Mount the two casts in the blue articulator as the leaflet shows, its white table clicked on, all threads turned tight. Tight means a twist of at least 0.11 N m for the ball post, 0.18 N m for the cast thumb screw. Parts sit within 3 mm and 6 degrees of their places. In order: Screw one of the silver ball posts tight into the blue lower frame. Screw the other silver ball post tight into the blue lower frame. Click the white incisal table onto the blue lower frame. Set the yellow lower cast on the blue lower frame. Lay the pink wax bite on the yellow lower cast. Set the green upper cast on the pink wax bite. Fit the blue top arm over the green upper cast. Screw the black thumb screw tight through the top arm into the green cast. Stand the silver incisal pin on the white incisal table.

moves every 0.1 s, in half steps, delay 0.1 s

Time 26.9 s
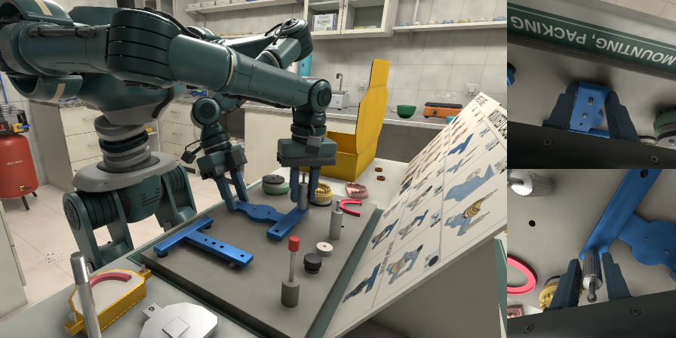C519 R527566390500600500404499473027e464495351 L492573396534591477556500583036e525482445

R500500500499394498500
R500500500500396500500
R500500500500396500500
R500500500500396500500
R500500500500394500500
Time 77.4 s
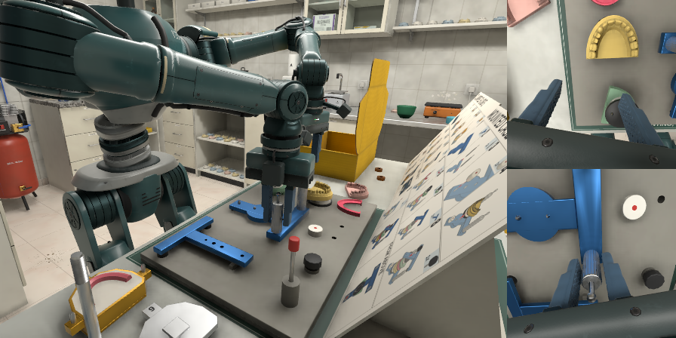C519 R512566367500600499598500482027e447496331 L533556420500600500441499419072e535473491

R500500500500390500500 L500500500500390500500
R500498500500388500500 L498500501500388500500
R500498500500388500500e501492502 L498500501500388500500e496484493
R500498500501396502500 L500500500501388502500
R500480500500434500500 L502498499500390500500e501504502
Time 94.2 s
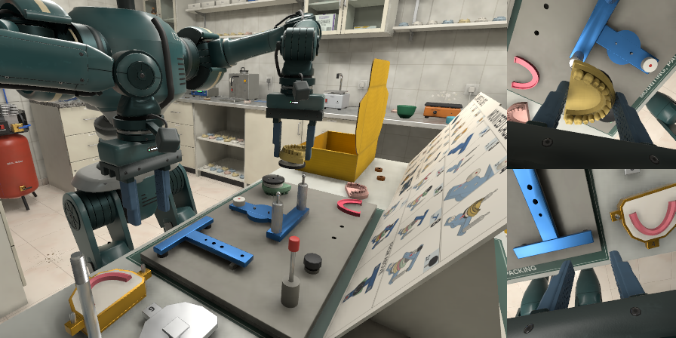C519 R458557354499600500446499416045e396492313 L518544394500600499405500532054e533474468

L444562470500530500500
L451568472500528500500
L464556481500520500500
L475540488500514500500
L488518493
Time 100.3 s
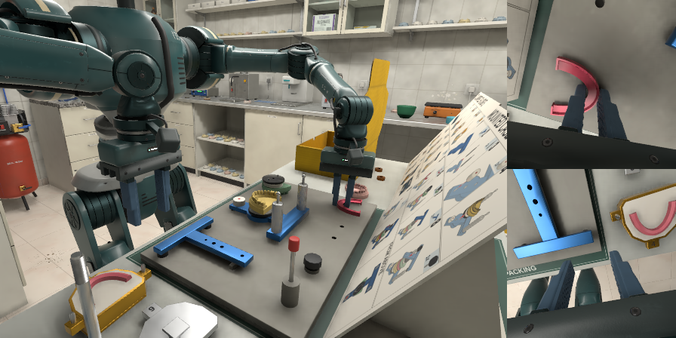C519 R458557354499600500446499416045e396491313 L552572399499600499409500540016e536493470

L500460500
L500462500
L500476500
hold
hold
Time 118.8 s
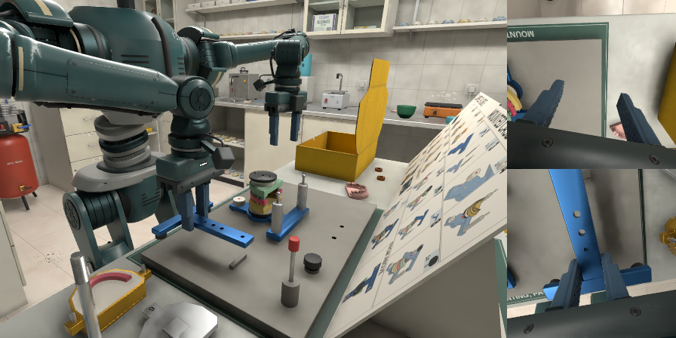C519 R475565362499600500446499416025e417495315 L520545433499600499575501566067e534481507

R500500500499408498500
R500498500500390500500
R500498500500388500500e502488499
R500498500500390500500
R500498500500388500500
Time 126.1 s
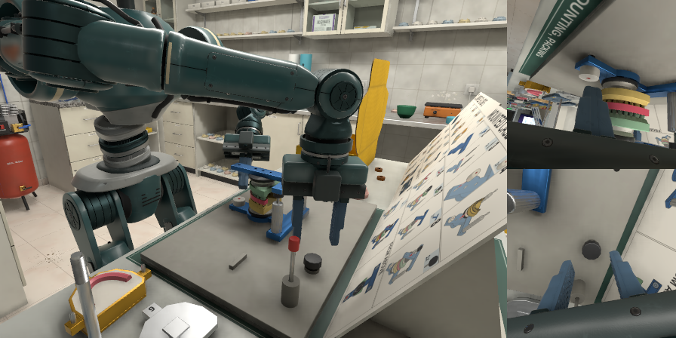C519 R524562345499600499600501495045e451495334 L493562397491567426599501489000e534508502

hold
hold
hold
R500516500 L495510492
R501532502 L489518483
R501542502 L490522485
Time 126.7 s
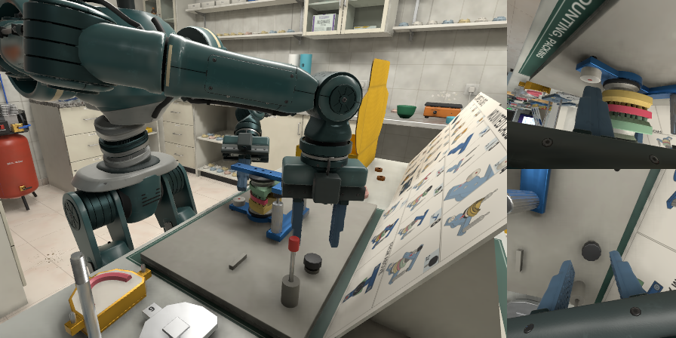C519 R524564346499600499600501495045e451495334 L492563396491567426599501489000e534509501

R500540500 L497518495
R500534500 L498510501
R500526500
R500516500 L500504500500502500500
hold
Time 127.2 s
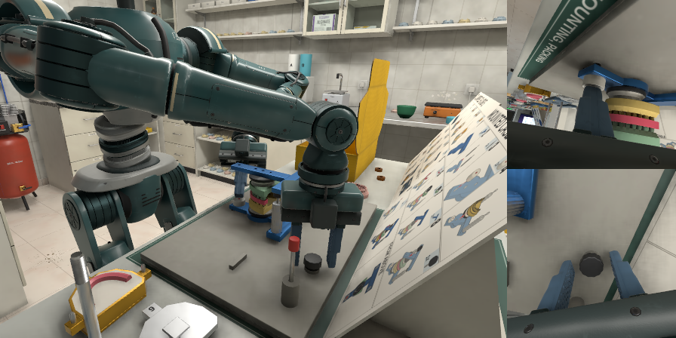C519 R524573346499600499600501495045e452500336 L491566395490566426599501488000e534512499

hold
R500500500500500500475
hold
hold
hold
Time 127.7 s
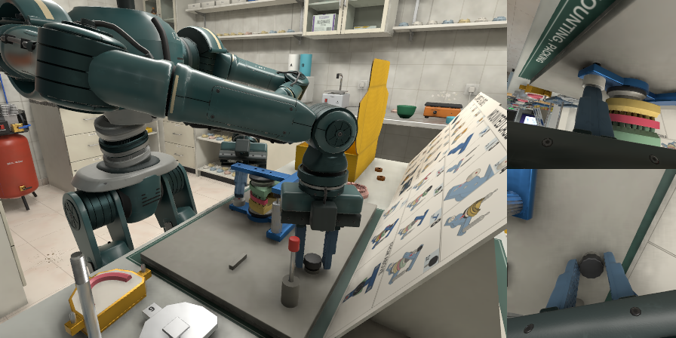C519 R524573346499600499600501495027e452500336 L491566395490566426599501488000e534512499

hold
hold
R500496500500500500492
R500482500
R500466500
R500458500
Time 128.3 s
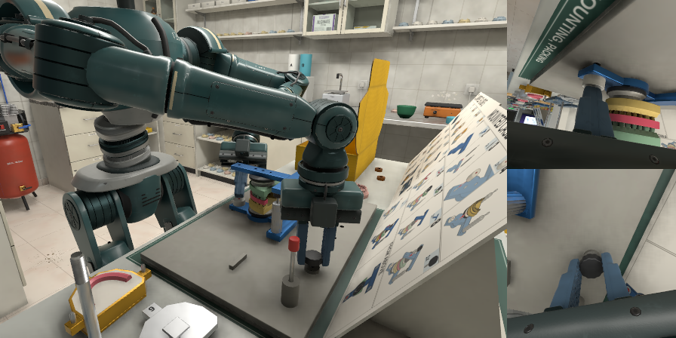C519 R524569346499600499600501495026e451499335 L491566395490566426599501488000e534512499

R500462500
R500478500
hold
R500500500
hold
R501496502
R496484512
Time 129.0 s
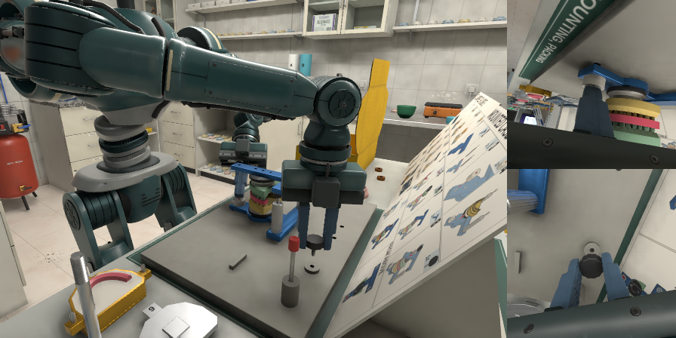C519 R524564346499600499600501495026e451496334 L491566395490566426599501488000e534512499

R490466525
R481442541e489460490
R476424554e487448492
R472418564
R468424571
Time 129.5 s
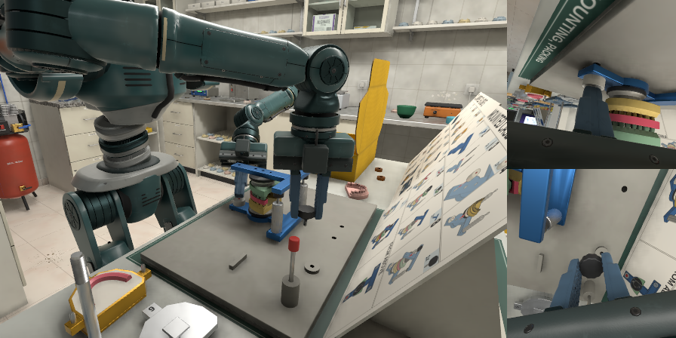C519 R521552354500600499600500495026e449488333 L491566395490566426599501488000e534512499

R464444584
R461466593
R458482597
R458488592
R467492574
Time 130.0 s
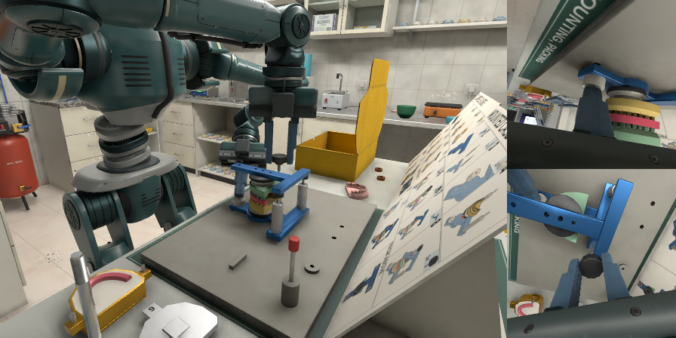C519 R509539379500600498600500495026e449479335 L491566395490566426599501488000e534512499

R478494550
R489498527
hold
hold
hold
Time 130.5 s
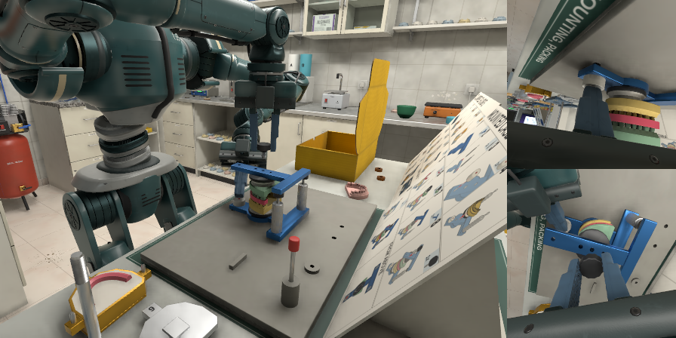C519 R505538388499600499600500495026e451478336 L491566395490566426599501488000e534512499

hold
R502518499
R502534499
R500536500
R500528500
R500524500
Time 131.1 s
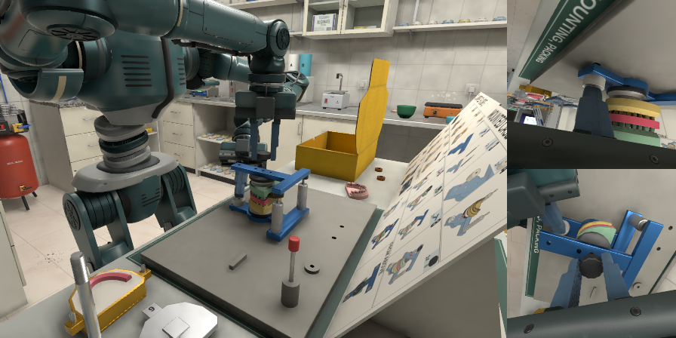C519 R505543388499600499600501495026e451481336 L491566395490566426599501488000e534512499

R500520500
R500512500
hold
hold
R502502499502544499500
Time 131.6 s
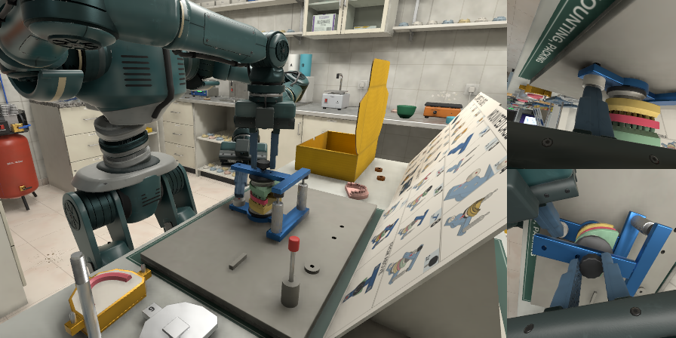C519 R505547388499600499600501495026e452483336 L491566395490566426599501488000e534512499

R502502499502588499500
R502502499499608498500e498486501
R502502499499610498500
R502502499499608498500
R502502499500606500500
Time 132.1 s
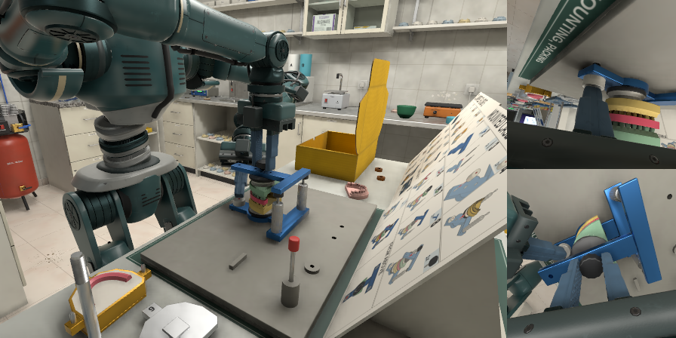C519 R505547388500600499565500424026e451481336 L491566395490566426599501488000e534512499

R502502499500608500500
R502502499499608498500
R502502499497608499500e502482506
R502502499500608500500
R502502499500608500500
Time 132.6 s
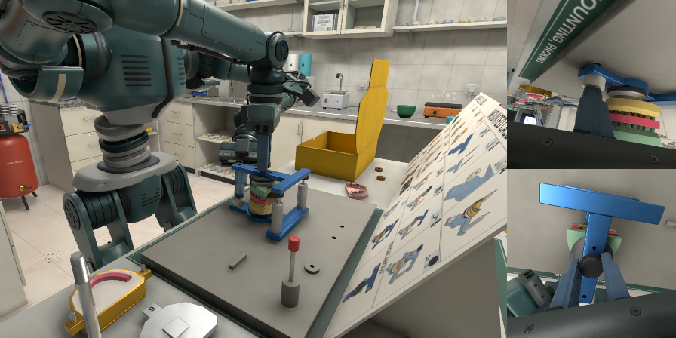C519 R505547388500600499473499404026e451479337 L491566395490566426599501488000e534512499

R499502498500608500500
R500502500500610500500
R500502500500608500500
R500502500501608502500
R500502500501608502500e501480509
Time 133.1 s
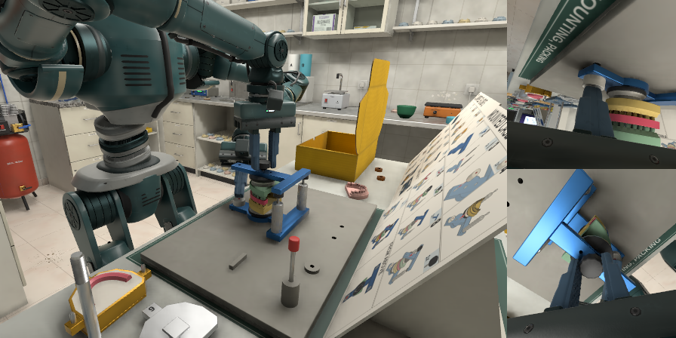C519 R505547387500600499402500480026e451475338 L491566395490566426599501488000e534512499

R500502500500608500500
R500502500500600500500
R500502500501564502500
R500502500501524502500
hold
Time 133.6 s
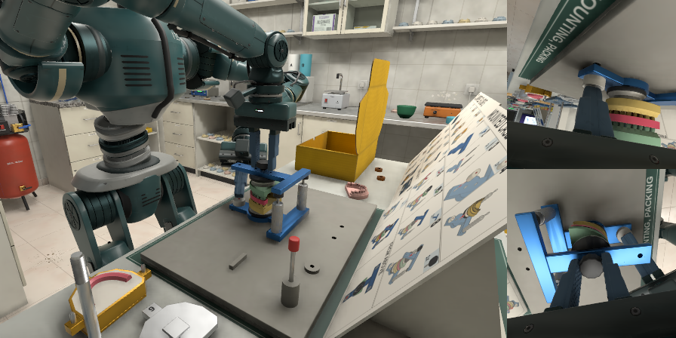C519 R505547387500600499411500546026e451471339 L491566395490566426599501488000e534512499

hold
R500502500500500500510
R500502500500500500509
hold
hold
R500500500500492500500
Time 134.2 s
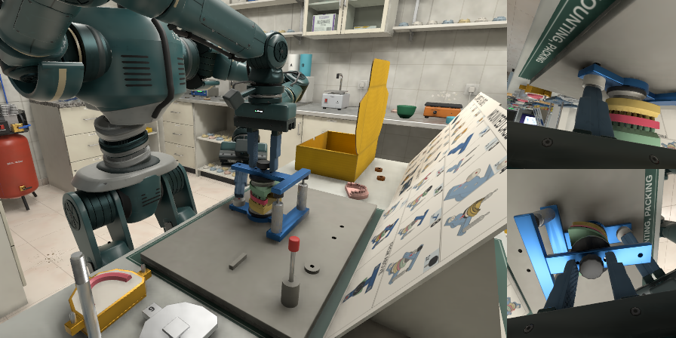C519 R505547387500600499412500547035e451471339 L491566395490566426599501488000e534512499

R500500500500454500500
R500500500500412500500
R502500499500392500500
R502500499498390501500
R500500500498390501500
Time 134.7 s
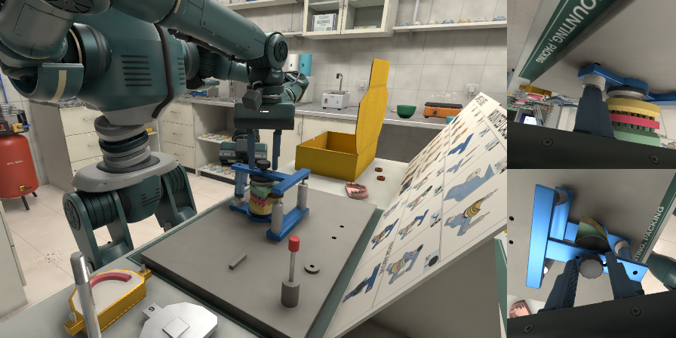C519 R505547387500600499400500495035e451474338 L491566395490566426599501488000e534512499

R500500500500388500500
R500500500500388500500
R500500500500388500500e501510497
R500500500500388500500
R500502500500390500500
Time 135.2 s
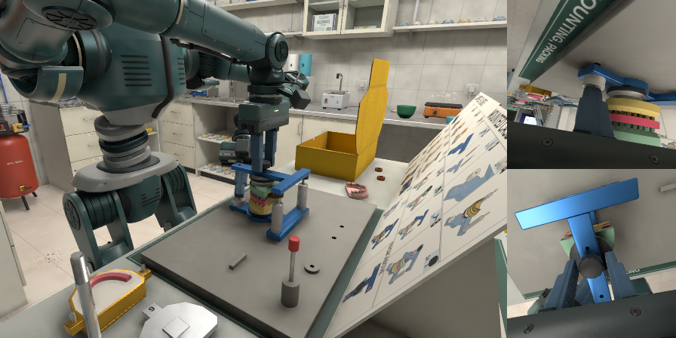C519 R505547388500600499462499408035e451478337 L491566395490566426599501488000e534512499

R500502500500390500500
R502500499500388500500
R500500500500388500500e498506497
R500500500500388500500
R500500500500388500500
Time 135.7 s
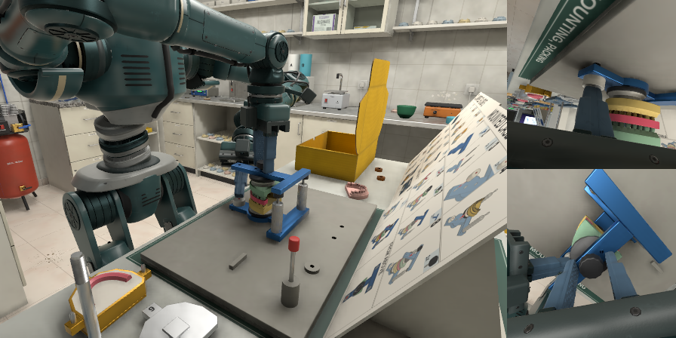C519 R505547388500600499559499419035e451481336 L491566395490566426599501488000e534512499

R500500500500388500500
R500500500500388500500
R500502500500390500500
R500502500500390500500e499502498
R500500500500390500500
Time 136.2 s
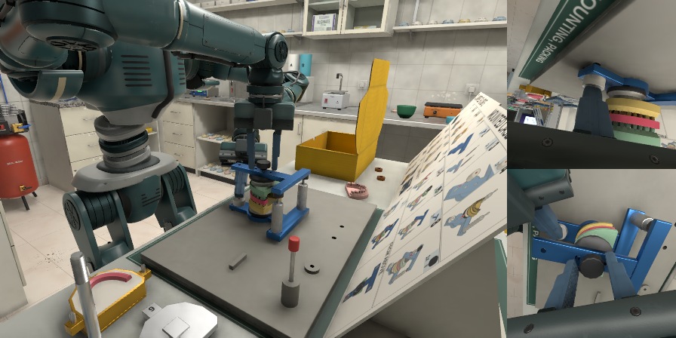C519 R505547388500600499600500499035e451484335 L491566395490566426599501488000e534512499

R500500500500388500500
R500500500500388500500
R502500499500388500500
R502500499498388501500
R500500500498388501500
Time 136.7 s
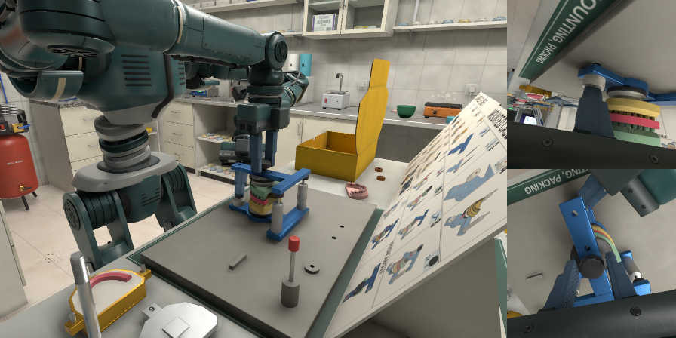C519 R505547388500600499553500585035e451485335 L491566395490566426599501488000e534512499

R500502500500388500500
R500502500500390500500e500500500
R500500500500398500500
R501498502500434500500
R500500500
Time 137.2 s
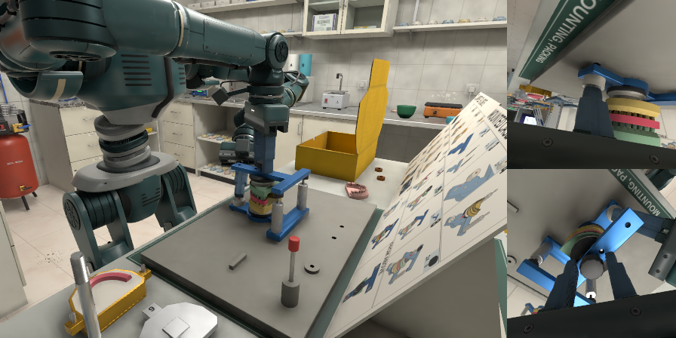C519 R505547388500600499451501587035e451487335 L491566395490566426599501488000e534512499

hold
R500502500500500500485
hold
hold
R500500500
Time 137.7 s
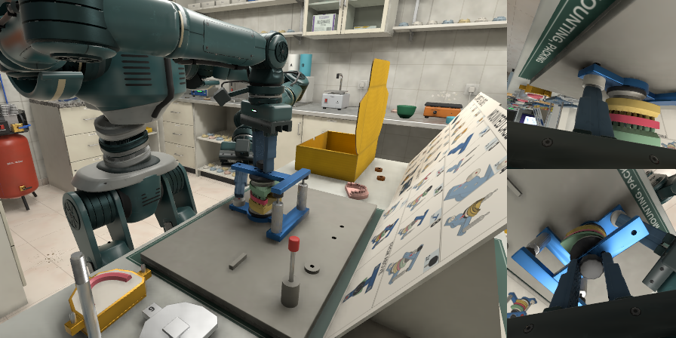C519 R505547388500600499447501585026e451487335 L491566395490566426599501488000e534512499

R500500500500508500500
R500500500500544500492
R500500500500582500500
R500500500500600500500
R500500500500604500500
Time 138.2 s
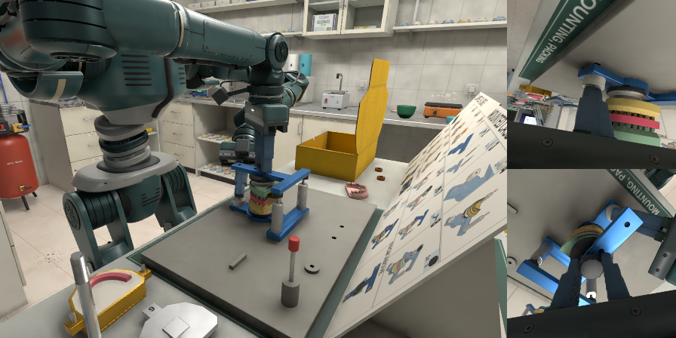C519 R505547388500600499484501599026e451486335 L491566395490566426599501488000e534512499

R502500499500604500500
R502500499500606500500e502490503
R502500499500606500500
R500500500500604500500
R500500500500604500500
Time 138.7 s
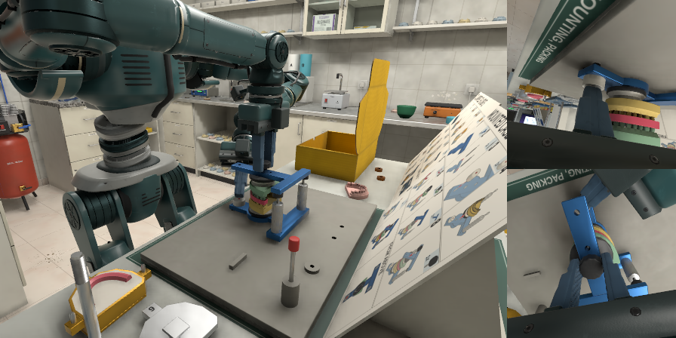C519 R505547388500600499565501576026e451485335 L491566395490566426599501488000e534512499

R499500498500604500500
R499500498500606500500e498488501
R500500500500606500500
R500500500500604500500
R500500500500604500500
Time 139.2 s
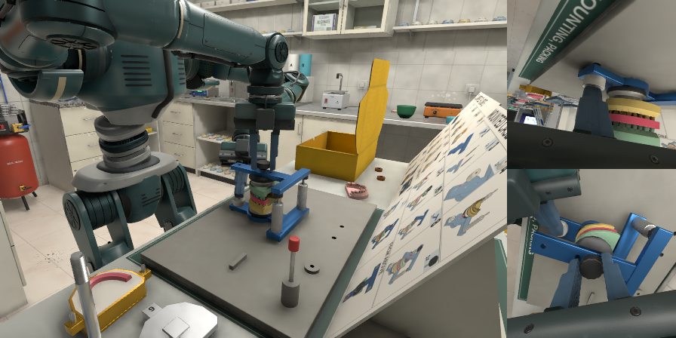C519 R505547388500600499598500480026e451483336 L491566395490566426599501488000e534512499

R500500500500604500500
R500500500500606500500
R500500500500606500500
R500500500500604500500e499484503
R500500500500604500500
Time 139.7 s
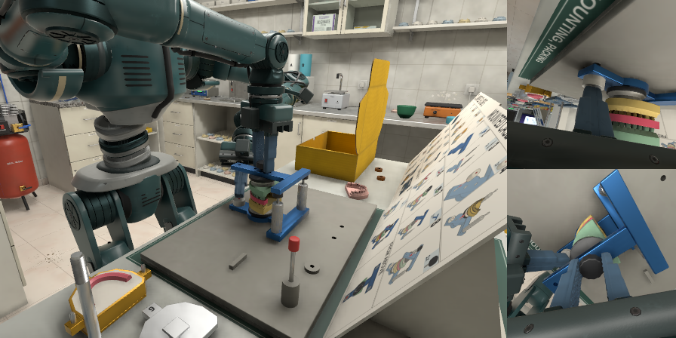C519 R505547388500600499548499412026e451481336 L491566395490566426599501488000e534512499

R500500500500604500500
R500500500500604500500
R500500500500606500500
R500500500500604500500
R500500500500604500500
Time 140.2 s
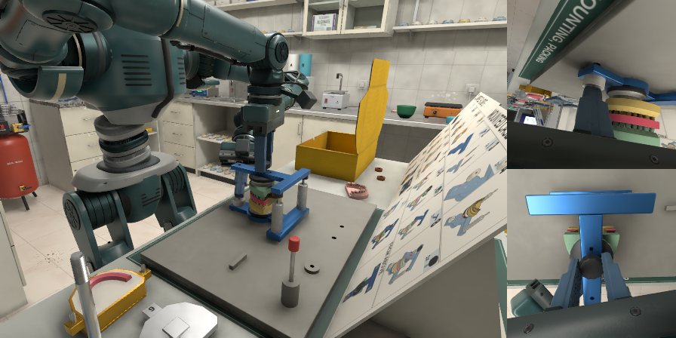C519 R505548388500600499455499411026e451478337 L491566395490566426599501488000e534512499

R501500502500606500500
R501500502500606500500e500480507
R501500502500604500500
R500500500500604500500
R500498500500604500500
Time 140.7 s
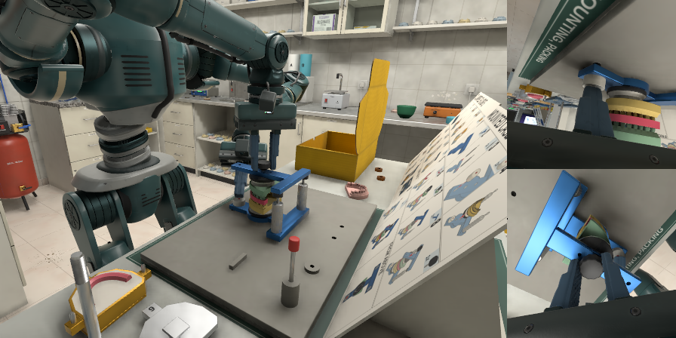C519 R505548388499600499400499496026e451474339 L491566395490566426599501488000e534512499

R500498500500598500500
R500498500500564500500
hold
hold
hold
